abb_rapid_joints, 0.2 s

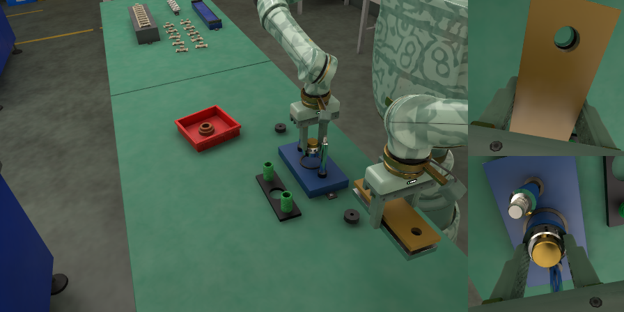R joints 92 14 -110 107 -126 85 -17, 372 -14 93, 1 0 -100, 100 -3 1, 39. L joints 102 67 -111 121 -122 90 -65, 392 311 154, -1 0 -100, 100 -3 -1, 56. Torso joints 353. Base. Camera 774 669 687, -21 -75 -62, -94 33 -8
T_ROB_R: MoveAbsJ [91.6,13.7,-109.7,106.5,-125.5,84.6,-17.5], vmax, fine, tool0;
T_ROB_R: g_MoveTo 38.6;
T_ROB_L: MoveAbsJ [102.2,67.2,-111.1,120.7,-122.2,89.9,-64.5], vmax, fine, tool0;
T_ROB_L: g_MoveTo 55.8;
Set_torso [353.3];
Set_base [0.0,0.0,0.0];

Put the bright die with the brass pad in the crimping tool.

T_ROB_R: MoveAbsJ [90.2,13.5,-110.6,105.8,-126.7,83.5,-17.0], vmax, fine, tool0;
T_ROB_R: g_MoveTo 0.4;
T_ROB_L: MoveAbsJ [102.6,67.3,-110.9,121.1,-122.2,90.5,-64.6], vmax, fine, tool0;
T_ROB_L: g_MoveTo 45.5;
Set_base [0.1,-0.1,0.0];
